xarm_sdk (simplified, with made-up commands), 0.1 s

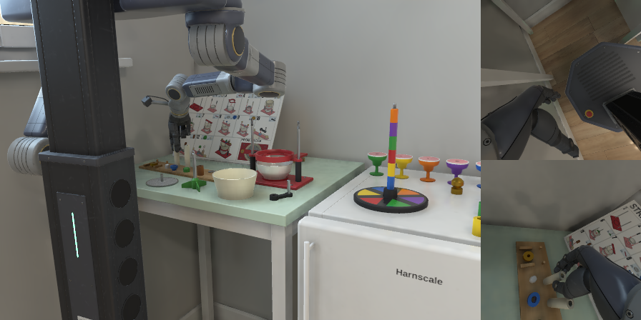R 445 161 927, 0 -1 -100, 80 61 -1, 13, tips 15 32 125, 24 60 126, 6 61 126, -10 40 66, -21 39 60. L 87 194 578, -67 -6 -74, -74 -6 67, 96, tips 15 12 123, 21 -106 124, 4 -106 125, -13 -107 122, -28 -104 102. Base. Camera -786 -679 1218, 88 43 -23, 43 -90 -3
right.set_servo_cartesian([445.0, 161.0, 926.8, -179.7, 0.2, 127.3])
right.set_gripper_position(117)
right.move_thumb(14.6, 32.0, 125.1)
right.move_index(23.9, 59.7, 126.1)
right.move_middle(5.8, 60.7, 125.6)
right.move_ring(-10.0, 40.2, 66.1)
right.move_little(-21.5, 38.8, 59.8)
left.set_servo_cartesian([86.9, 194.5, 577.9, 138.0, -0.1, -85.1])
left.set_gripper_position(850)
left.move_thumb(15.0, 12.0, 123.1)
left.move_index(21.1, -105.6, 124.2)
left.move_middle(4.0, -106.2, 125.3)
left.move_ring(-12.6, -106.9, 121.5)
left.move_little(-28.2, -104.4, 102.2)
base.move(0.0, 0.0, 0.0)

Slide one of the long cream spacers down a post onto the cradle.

right.set_gripper_position(0)
right.move_thumb(14.7, 32.9, 124.0)
right.move_index(23.8, 59.2, 124.9)
right.move_middle(5.8, 54.7, 124.7)
right.move_ring(-10.0, 40.2, 66.2)
right.move_little(-21.3, 38.8, 59.9)
